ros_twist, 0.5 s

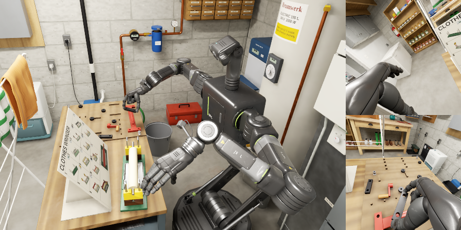R 410 -395 123, 31 31 -90, 71 -70 0, 49, tips 16 3 124, 15 88 126, 7 45 62, -10 43 56, -22 41 51. L 494 329 273, 34 7 -94, -92 -18 -35, 96, tips 15 12 123, 21 -106 124, 4 -106 125, -13 -107 122, -28 -104 102. Base. Camera 682 844 881, -34 -77 -54, -92 38 3

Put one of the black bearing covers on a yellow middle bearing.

right_twist: {linear: {x: 0.058, y: 0.231, z: 0.055}, angular: {x: 0.00, y: 0.01, z: 0.23}}
right_gripper: {position: 0.034}
right_thumb: {thumb_x: 0.000, thumb_y: 0.000, thumb_z: 0.000}
right_index: {index_x: 0.000, index_y: 0.000, index_z: 0.000}
right_middle: {middle_x: 0.000, middle_y: 0.000, middle_z: 0.000}
right_ring: {ring_x: 0.000, ring_y: 0.000, ring_z: 0.000}
right_little: {little_x: 0.000, little_y: 0.000, little_z: 0.000}
left_twist: {linear: {x: 0.001, y: 0.000, z: 0.000}, angular: {x: 0.00, y: 0.00, z: 0.00}}
left_gripper: {position: 0.096}
left_thumb: {thumb_x: 0.000, thumb_y: 0.000, thumb_z: 0.000}
left_index: {index_x: 0.000, index_y: 0.000, index_z: 0.000}
left_middle: {middle_x: 0.000, middle_y: 0.000, middle_z: 0.000}
left_ring: {ring_x: 0.000, ring_y: 0.000, ring_z: 0.000}
left_little: {little_x: 0.000, little_y: 0.000, little_z: 0.000}
cmd_vel: {linear: {x: 0.000, y: 0.000}, angular: {z: 0.000}}
